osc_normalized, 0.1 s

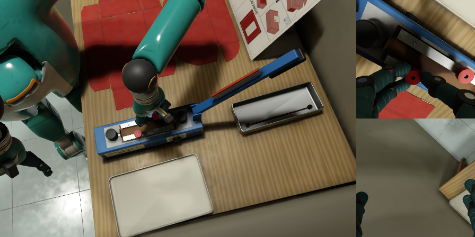R 392 -91 282, 20 -43 -88, -27 84 -48, 126, tips 0 -75 146, 12 74 147, -12 74 147. L 359 250 99, 1 0 -100, 12 -99 0, 11, tips 0 14 145, 12 -14 146, -12 -14 146. Base. Camera 643 172 829, -30 17 -94, 58 81 -5

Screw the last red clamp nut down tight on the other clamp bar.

[0.000, 0.000, 0.000, 0.000, 0.000, 0.000, -1.00, 0.000, 0.000, 0.000, 0.000, 0.000, 0.000, 0.000, 0.000, 0.000, -0.003, 0.000, 0.002, 0.008, -0.011, -0.315, 1.00, 0.000, 0.000, 0.000, 0.000, 0.000, 0.000, 0.000, 0.000, 0.000, 0.000, 0.000, 0.000]
